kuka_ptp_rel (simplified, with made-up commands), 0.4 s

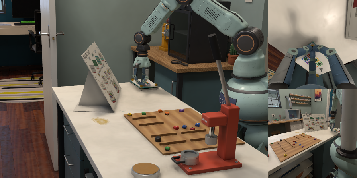R joints 48 46 89 8 40 13, 350 -423 45, -1 0 -100, 38 -92 0, 4, tips 0 -10 147, 8 5 146, -9 5 147. Torso joints 285. Base. Camera 1094 1587 590, -32 -91 -26, -95 32 2

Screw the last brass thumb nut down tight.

PTP_REL {A1 0.06, A2 1.29, A3 -0.57, A4 0.64, A5 -0.65, A6 42.30}
GRIP(4.2)
SET_index({index_x 0.3, index_y 0.1, index_z 1.0})
